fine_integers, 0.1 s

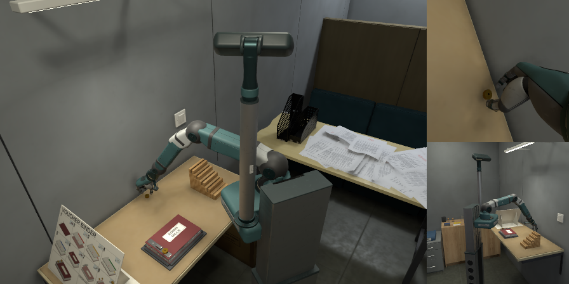R 569 466 47, 20 -12 -97, 50 86 0, 21, tips 15 22 124, 16 72 126, 7 44 74. Base. Camera -771 536 1188, 79 -28 -54, -36 -93 -4
56921,46629,4706,7575,28097,-929,2100,1537,2183,12447,1571,7215,12576,656,4350,7425,0,0,0

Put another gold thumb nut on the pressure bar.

57246,46827,3258,7573,28101,-897,2139,1547,2149,12452,1569,7232,12579,655,4352,7437,-5,0,1
